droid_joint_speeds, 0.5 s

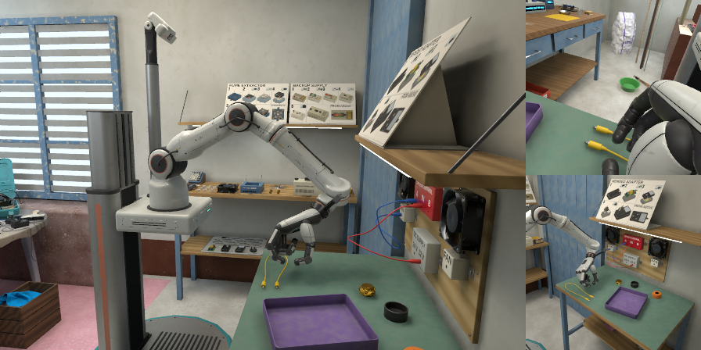R joints 11 54 77 -66 108 151, 553 -275 833, -5 -47 -88, -99 -6 8, 11, tips 24 43 155, 25 90 157, 9 62 105, -14 57 94, -30 55 84. Torso joints 517. Base. Camera 604 -1299 1297, -13 98 -18, 99 13 1

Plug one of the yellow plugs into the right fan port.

[0.03, 0.00, 0.03, 0.01, -0.05, 0.04, 0.92, 0.000, 0.000, 0.000, 0.000, 0.000, 0.000, 0.000, 0.000, 0.000, 0.000, 0.000, 0.000, 0.000, 0.000, 0.000, 0.000, 0.000, 0.000, 0.000]
